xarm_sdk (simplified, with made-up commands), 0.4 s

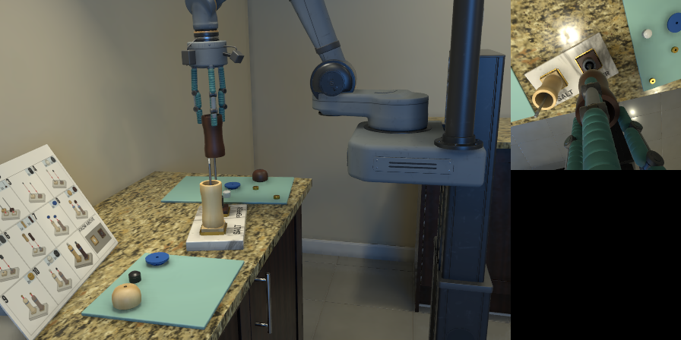R 531 -17 293, 0 0 -100, 51 -86 0, 52. Base. Camera 35 1196 512, 29 -92 -27, -96 -29 -4
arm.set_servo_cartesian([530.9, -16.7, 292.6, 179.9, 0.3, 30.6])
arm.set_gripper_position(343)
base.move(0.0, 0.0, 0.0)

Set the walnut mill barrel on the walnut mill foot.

arm.set_servo_cartesian([531.5, -15.9, 209.1, 179.9, 0.2, 30.6])
arm.set_gripper_position(288)
base.move(0.0, -0.1, 0.0)
